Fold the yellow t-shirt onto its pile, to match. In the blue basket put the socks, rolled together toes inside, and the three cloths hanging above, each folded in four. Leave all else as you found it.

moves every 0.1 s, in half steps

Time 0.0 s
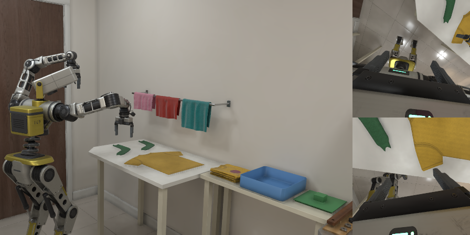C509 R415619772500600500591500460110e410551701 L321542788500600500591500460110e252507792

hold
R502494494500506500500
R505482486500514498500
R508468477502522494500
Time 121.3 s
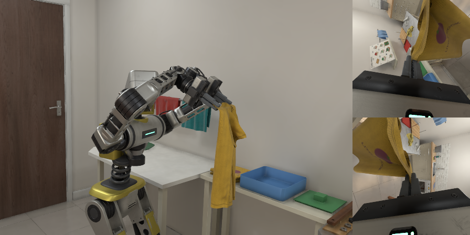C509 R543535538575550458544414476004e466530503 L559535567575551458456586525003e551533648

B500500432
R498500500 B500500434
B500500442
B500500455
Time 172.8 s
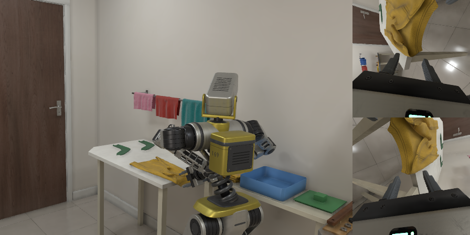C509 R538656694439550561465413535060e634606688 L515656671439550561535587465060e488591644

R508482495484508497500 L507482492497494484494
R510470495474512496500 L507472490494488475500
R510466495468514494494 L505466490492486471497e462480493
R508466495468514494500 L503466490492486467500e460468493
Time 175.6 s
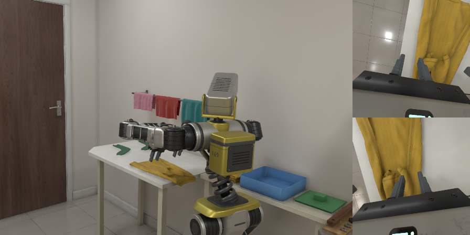C509 R505637729475593526570499571034e589598701 L472636696473593527572501569034e447577622

L494500506
hold
hold
hold
hold
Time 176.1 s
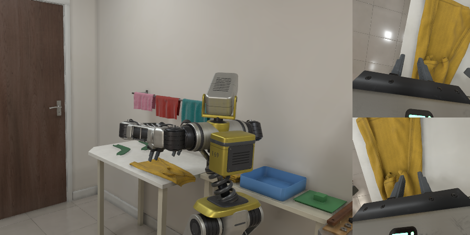C509 R505637730474593526571500570034e589598701 L471637697474593526571500570034e447577622

B503500500
B510500501
B516500503
L498502502 B513500503
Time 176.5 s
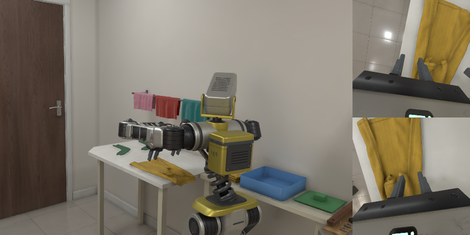C509 R502637733474593526571500570034e586598704 L469636700473593526571500570034e445577625

hold
B501500500
B501500500
B502500500
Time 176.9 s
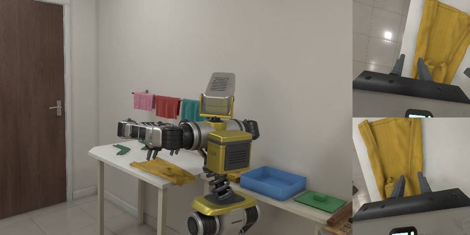C509 R501637734474593526571500571034e585598705 L468636701473593526571500570034e444577626

B504500500
B505500501
B506500501
B506500501
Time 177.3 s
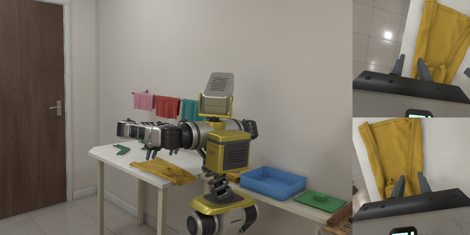C509 R500637736474593526571500571034e584598707 L466636703473593526571500571034e443577628

B507500501
B508500501
B509500501
B509500502
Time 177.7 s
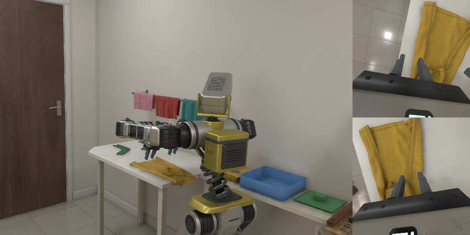C509 R498637739474593526570500571034e582598710 L464636705473593526571500571034e441577630

B509500502
B510500502
B510500502
B511500502
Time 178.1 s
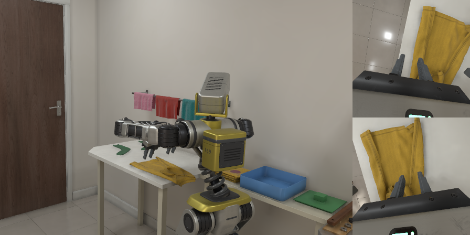C509 R495637742473593526570500571034e579598714 L462636708473593526570500571034e439577633

B511500501
B511500501
B511500502
B511500502
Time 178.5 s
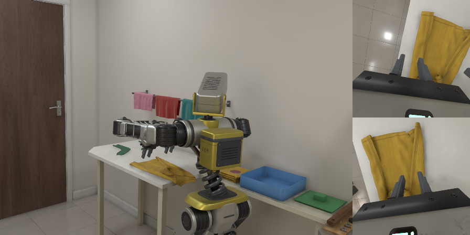C509 R492637746473593525570500572034e576598718 L459636712473593526570500572034e436577636

B511500502
B510500502
B510500502
B510500501
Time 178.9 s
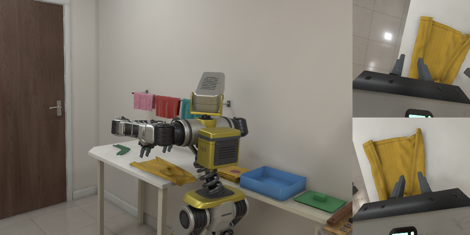C509 R488637749473593525569500572034e573598722 L456636715473593526569500572034e434577640

B510500501
B509500502
B508500502
B507500501
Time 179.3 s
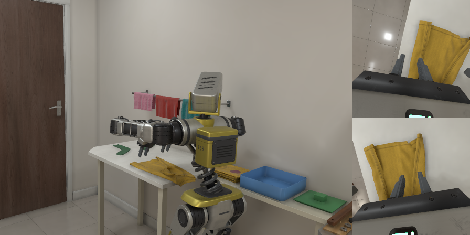C509 R486637752473593525569500572034e570598725 L453636718473593526569500572034e431577642

B507500501
B506500501
B505500501
B504500501
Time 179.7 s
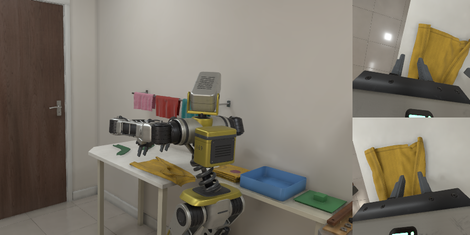C509 R484637754473593525569500573034e569598728 L451637720473593525569500573034e430577644

B504500500
hold
B501500500
hold
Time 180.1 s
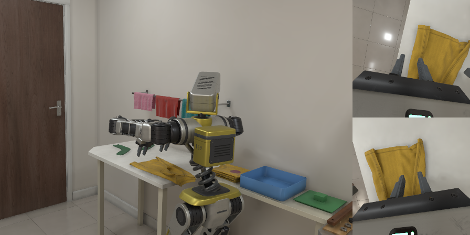C509 R483637755473593525569500573034e568598728 L451637721473593525569500573034e429577645

hold
hold
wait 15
R495504520502500502500
R487508541506502506503
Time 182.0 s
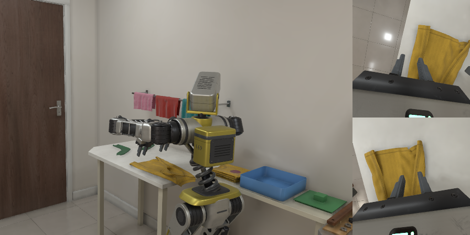C509 R482637758472592526569500573034e568598728 L451636721473593526569500573034e429577645

R481514561509502509500
R479522569511502511500
R477530566511502511500
R478534559513502511505
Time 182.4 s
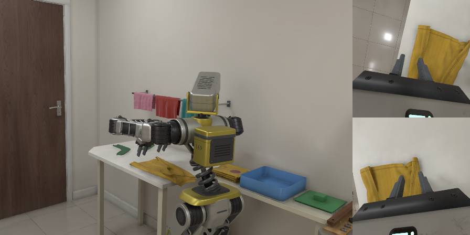C509 R478642771466588533570500571042e564599727 L451636721472593525569500573034e429577645

R480538549513502513500
R481542541511502513500
R482550531509502509500
R483552519506502504500
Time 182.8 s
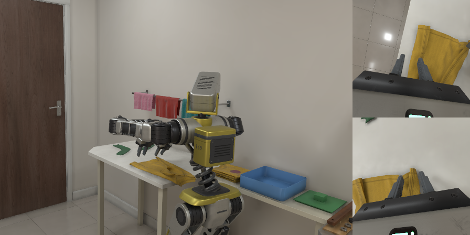C509 R474652779460583540571500570042e560603725 L451636721472593526569500573034e429577645

R489548511
R494536506502500502500
R498520502
hold
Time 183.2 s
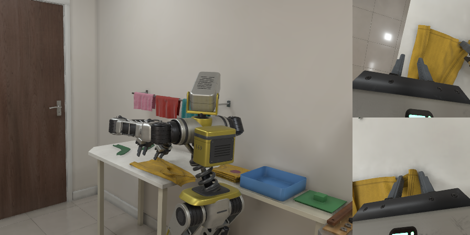C509 R473658780459582541571500570042e557605722 L451636721473593526569500573034e429577645

hold
hold
R498500500500500498493
R496500498500500498486
hold
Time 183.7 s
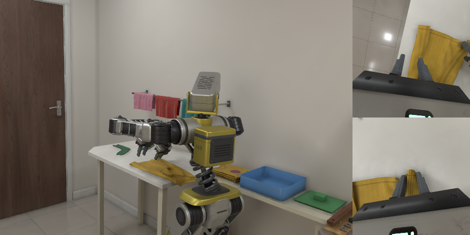C509 R472658780460582541571500570028e556605722 L451636721473593526569500573034e429577645

R496500496500500500490
R496500496500500500490
R496500496500500500495
R496500496
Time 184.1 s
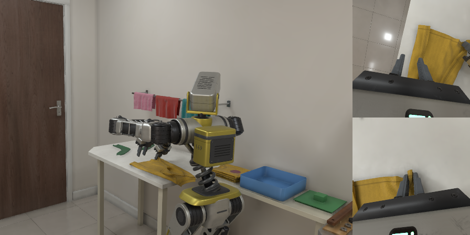C509 R471658780460582541571499570013e556605722 L451636721473593526569500573034e429577645

R496502496500500500495
R496502496
R496502498500502500495
R496500496
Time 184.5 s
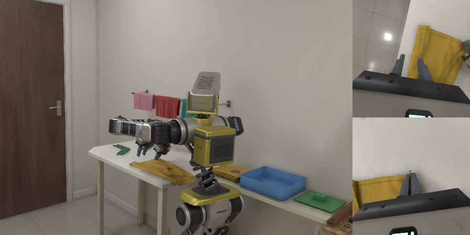C509 R471658779460582541571499570004e555605722 L451636721473593526569500573034e429577645

R496500496
hold
hold
hold
R504492506
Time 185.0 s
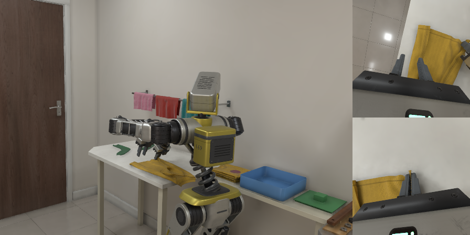C509 R470658778460582541572499570004e555605722 L451636721473593526569500573034e429577645

R507482511498498502500
R507474511
R504472506500498500500
R494472500506500494500e498482506
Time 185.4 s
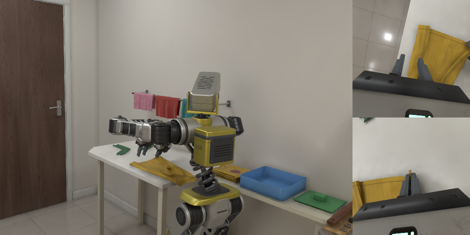C509 R471654780459582540571500571004e557604723 L451636721473593526569500573034e429577645

R487476491511500489500
R479484480513500487500
R474488474513500487500
R476496476513500487500
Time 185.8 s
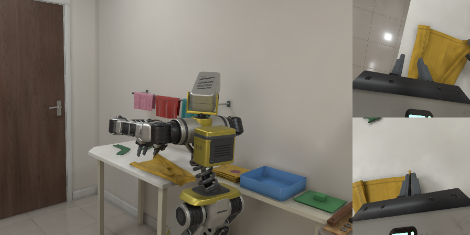C509 R468650776466581547570488570004e552601722 L451636721472593525569500573034e429577645

R478502478513500487500
R481510481513500487500
R481514481513500487500
R483518481511500489500
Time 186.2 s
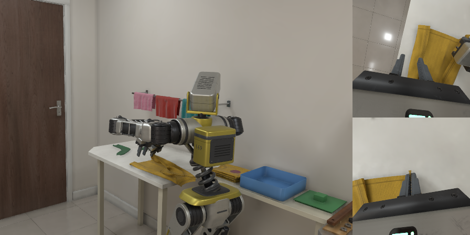C509 R463651772474579555569475568004e546601719 L451636721472593525569500573034e429577645

R483520483509500491500
R489520487509500493500
R491516489506500494500
hold
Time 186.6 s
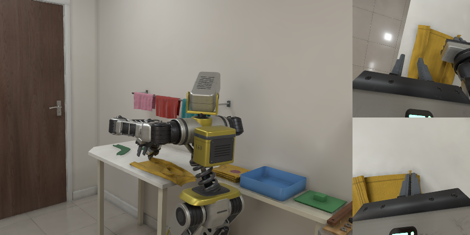C509 R461655769479577560567467566004e540602715 L451636721472593525569500573034e429577645

R498504498500500498500
hold
hold
hold
R496500498500500500510
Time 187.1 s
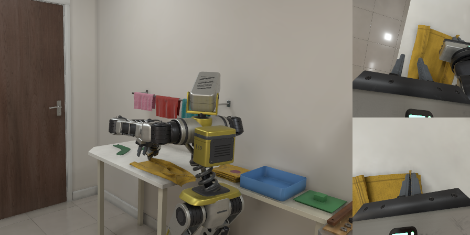C509 R460656769479577560567466566004e540602715 L451636721473593526569500573034e429577645

R492500493502500500521
hold
hold
hold
hold
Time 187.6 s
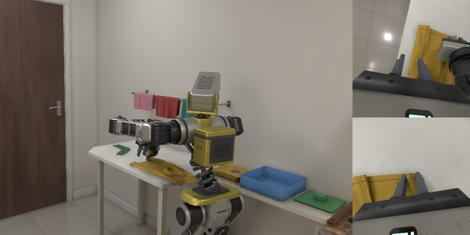C509 R459656768479577561567466566025e539602714 L451636721473593525569500573034e429577645

hold
R500484500494500506500
R500468498487500511503
R504456496483500517500
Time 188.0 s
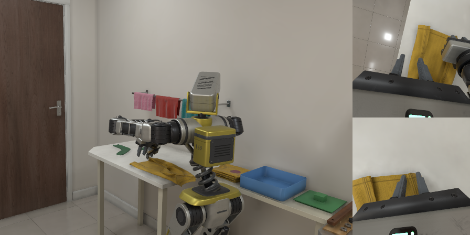C509 R459651767475579556569474568028e541601716 L451636721473593526569500573034e429577645

R508452497481500519500
R522452498483500515500e550486534
R538456497487500511500
R558462496491500509500
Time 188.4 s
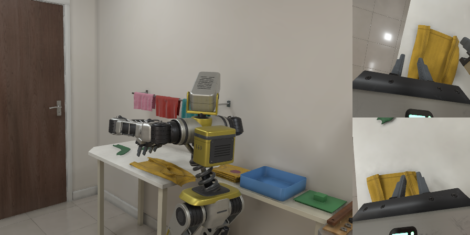C509 R466641767466582547571489570028e552599723 L451636721473593526569500573034e429577645

R572468497491500509500
R588472497489500509500
R599476495491500507500
R588486497494500506500
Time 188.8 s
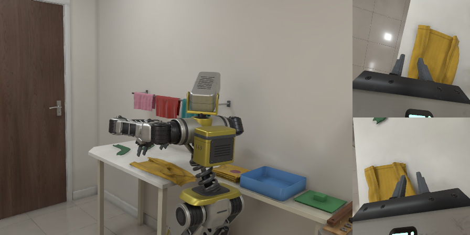C509 R485635766461582542571497570028e573601728 L451636721473593526569500573034e429577645

R564494497494500504500
R534500499496500502500
hold
hold
R500500500
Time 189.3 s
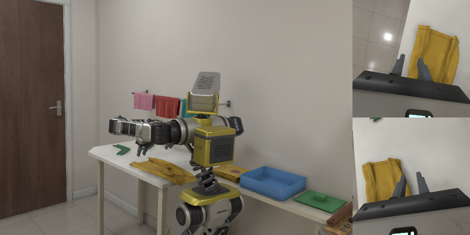C509 R491635766460582540571500570028e582601728 L451636721473593525569500573034e429577645

L500500504
L493502518502500502500
L485508537506502506500
L480516555509502509500
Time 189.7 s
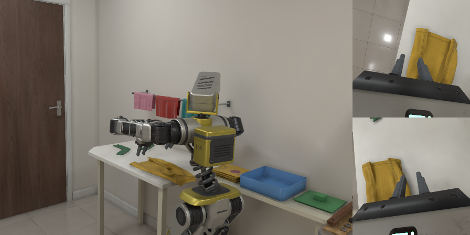C509 R491635766460582541571500570028e582601728 L449637725471592527569501572034e431578647

L475522564511502511503
L473528564511502511500
L474532558513502511500
L476538550513504511500
